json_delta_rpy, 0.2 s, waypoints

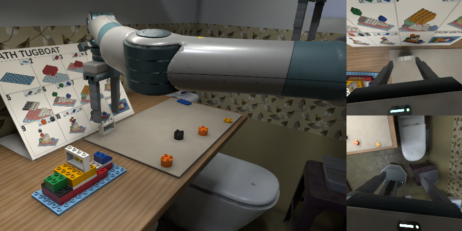R 407 -168 322, 0 0 -100, 0 -100 0, 128. L 706 460 78, 0 0 -100, 40 -92 0, 80. Camera 32 829 385, 66 -65 -38, -68 -73 5

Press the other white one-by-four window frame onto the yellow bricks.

{"right": {"position": {"x": -0.3, "y": 0.3, "z": 0.0}}, "left": {"position": {"x": 3.0, "y": -2.8, "z": -0.3}, "rotation": {"roll": 0.2, "pitch": -0.4, "yaw": -1.5}}}
